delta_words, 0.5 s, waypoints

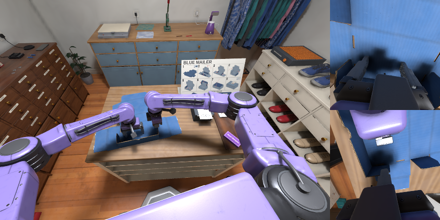R -48 601 362, 0 100 0, -22 0 98, 0. L -184 663 346, 0 100 1, 97 0 23, 90. Base. Head -16 52. Camera 1538, 0 79 62, 100 0 0

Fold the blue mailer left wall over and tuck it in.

R left 13 up 20 away 59 tipaway 0 open 46 L down 9 tipaway 0 open 1 B500500500
